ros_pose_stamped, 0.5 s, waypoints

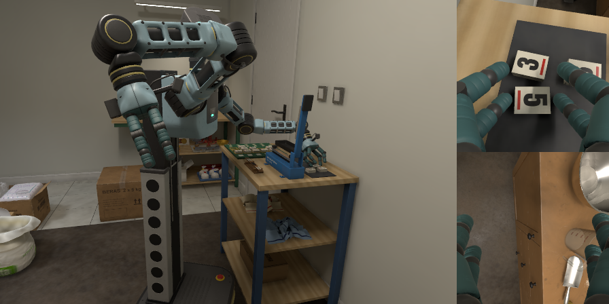R 165 -655 320, 40 -14 -91, 38 -88 30, 112, tips 19 -66 131, 19 66 131, -19 66 131, -19 -66 131. L 598 326 39, 40 -57 -72, -82 -57 0, 46, tips 19 31 131, 19 -31 131, -19 -31 131, -19 31 131. Base. Camera 369 -1118 468, -16 95 -27, 99 17 2
right_pose: {position: {x: 0.1646, y: -0.6546, z: 0.3203}, orientation: {x: 0.952, y: 0.219, z: 0.184, w: 0.113}}
right_gripper: {position: 0.1117}
right_thumb: {thumb_x: 0.0186, thumb_y: -0.0659, thumb_z: 0.1312}
right_index: {index_x: 0.0186, index_y: 0.0657, index_z: 0.1312}
right_middle: {middle_x: -0.0186, middle_y: 0.0657, middle_z: 0.1312}
right_ring: {ring_x: -0.0186, ring_y: -0.0657, ring_z: 0.1312}
left_pose: {position: {x: 0.5979, y: 0.3259, z: 0.0393}, orientation: {x: 0.821, y: -0.430, z: 0.332, w: 0.174}}
left_gripper: {position: 0.0455}
left_thumb: {thumb_x: 0.0186, thumb_y: 0.0311, thumb_z: 0.1315}
left_index: {index_x: 0.0186, index_y: -0.0306, index_z: 0.1312}
left_middle: {middle_x: -0.0186, middle_y: -0.0306, middle_z: 0.1309}
left_ring: {ring_x: -0.0186, ring_y: 0.0305, ring_z: 0.1310}
base: {forward: 0.0000, left: 0.0000, turn_left: 0.000}

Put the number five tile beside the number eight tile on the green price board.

right_pose: {position: {x: 0.1645, y: -0.6545, z: 0.3203}, orientation: {x: 0.951, y: 0.219, z: 0.184, w: 0.114}}
left_pose: {position: {x: 0.5978, y: 0.3260, z: 0.0351}, orientation: {x: 0.822, y: -0.430, z: 0.331, w: 0.173}}
left_gripper: {position: 0.0354}
left_thumb: {thumb_x: 0.0186, thumb_y: 0.0246, thumb_z: 0.1305}
left_index: {index_x: 0.0186, index_y: -0.0227, index_z: 0.1302}
left_middle: {middle_x: -0.0186, middle_y: -0.0231, middle_z: 0.1299}
left_ring: {ring_x: -0.0186, ring_y: 0.0225, ring_z: 0.1300}
base: {forward: -0.0001, left: 0.0001, turn_left: 0.000}
